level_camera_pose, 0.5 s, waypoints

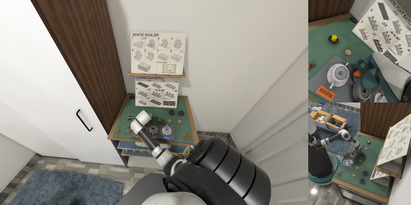R -75 668 496, 0 100 0, 0 0 100, 6, tips 15 32 124, 16 62 125, 7 45 63, -10 42 56, -22 42 51. Base. Head -43 42. Camera 754, 0 67 74, 100 0 0
R481667374500600500500500600006t500500500i500500500m500500500r500500500l500500500 B500500500 E500500

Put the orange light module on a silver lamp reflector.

R470669371500600500491500600000t502519493i503480492 B501500500
